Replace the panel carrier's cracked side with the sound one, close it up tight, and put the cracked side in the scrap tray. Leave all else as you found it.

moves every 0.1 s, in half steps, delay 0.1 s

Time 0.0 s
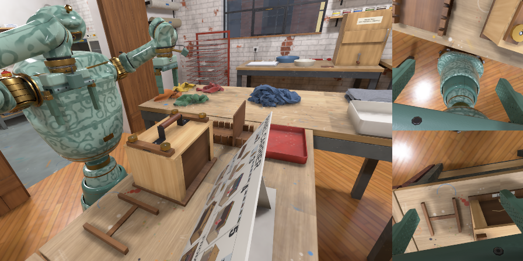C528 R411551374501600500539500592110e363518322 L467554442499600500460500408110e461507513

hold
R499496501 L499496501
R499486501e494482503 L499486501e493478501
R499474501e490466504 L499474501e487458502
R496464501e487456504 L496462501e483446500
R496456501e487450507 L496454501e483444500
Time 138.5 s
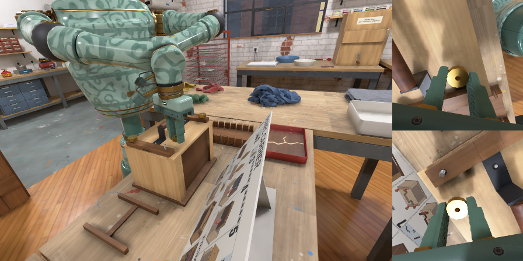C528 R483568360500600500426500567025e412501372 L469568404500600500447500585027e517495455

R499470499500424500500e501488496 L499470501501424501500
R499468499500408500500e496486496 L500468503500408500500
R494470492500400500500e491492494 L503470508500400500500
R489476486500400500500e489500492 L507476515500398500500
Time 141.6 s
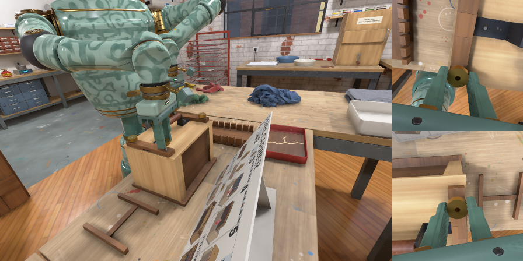C528 R476566350500600500470500405025e406505369 L473567416500600500447500415027e519476459

hold
R499502504
R497502506
R496502504
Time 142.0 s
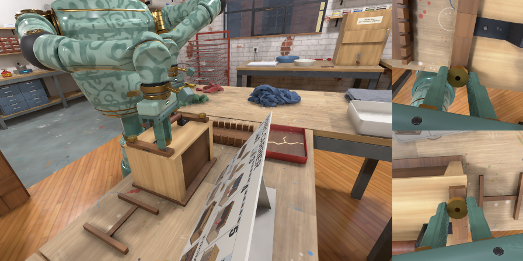C528 R476566350500600500470500405025e406505369 L473567415500600500447500415027e519476459

R494502503
R494502500
R494502497
R496502496
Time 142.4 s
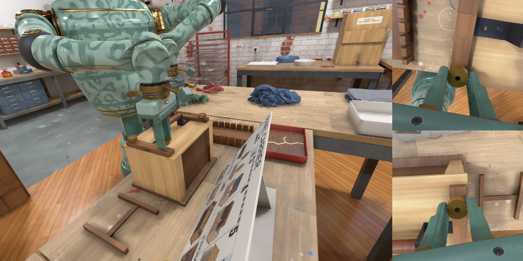C528 R476566351500600500470500405025e405505368 L474567416500600500447500415027e519476459

R499500496
R500500497
R501500496
R503500497
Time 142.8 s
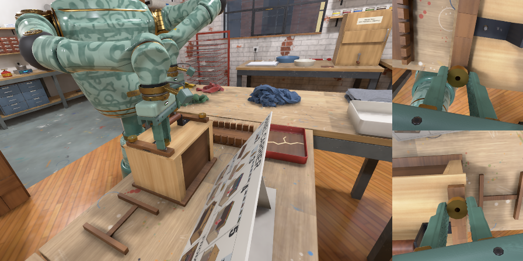C528 R476566350500600500470500405025e405506368 L474567416500600500447500415027e519476459

R500500500
R501498499
hold
hold
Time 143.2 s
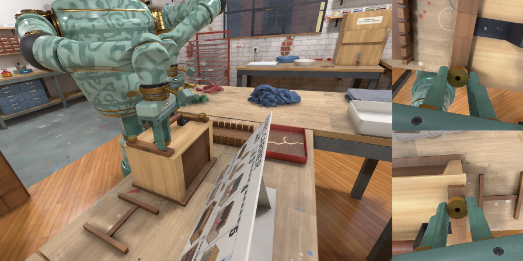C528 R476567350499600500470500405025e406506369 L473567416500600500447500415027e519476459

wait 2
R501504496 L500504500
R501510496 L500510500
R501514496 L500514500
R501512496499508499500 L500512500500508500500
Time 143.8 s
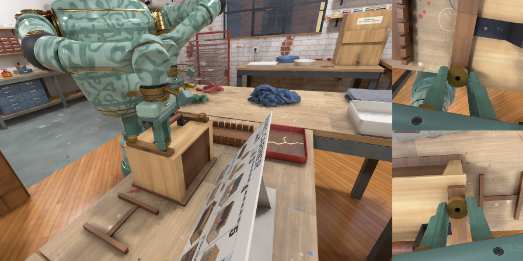C528 R476567350499600501470500405025e406506369 L473568416500600500447500415027e519477458

R501506496499548499500 L499506501500550500500
R503502494499594499500 L499504501500594500500
R503502494500618500500 L500504503503618500500
R503502494500624500500 L500504503503622500500
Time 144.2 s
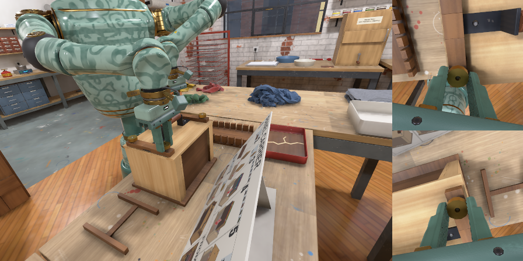C528 R476569350500600501441500420025e406507369 L474569415500600499422500438027e520479459

R501502496500624500500e499486496 L500504503501624499500
R500502494499626501500 L500504503503626497500
R500502494499624501500 L500504503503624497500
R500502494499624501500 L500504503503624497500
